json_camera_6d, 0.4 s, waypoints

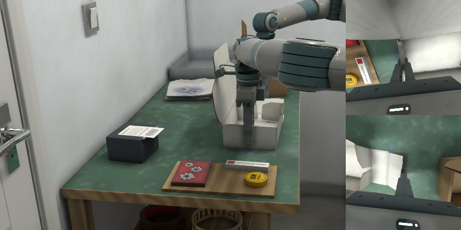R 333 -71 1661, 3 98 20, 31 -20 93, 0. L 220 70 1331, 6 95 32, 30 -32 90, 9. Base. Camera 543, -7 -94 -32
{"right": {"position": [0.333, -0.071, 1.661], "rotation": [-0.951, -0.032, 0.308, 0.308, -0.205, 0.929], "gripper": 0.000}, "left": {"position": [0.220, 0.070, 1.331], "rotation": [-0.953, -0.039, 0.302, 0.298, -0.324, 0.898], "gripper": 0.009}, "base": [0.000, 0.000, 0.000]}

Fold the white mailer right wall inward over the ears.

{"right": {"position": [0.318, -0.059, 1.619], "rotation": [-0.951, -0.033, 0.308, 0.309, -0.033, 0.950], "gripper": 0.000}, "left": {"position": [0.221, 0.076, 1.334], "rotation": [-0.952, -0.030, 0.304, 0.297, -0.327, 0.897], "gripper": 0.000}, "base": [0.000, 0.000, 0.000]}
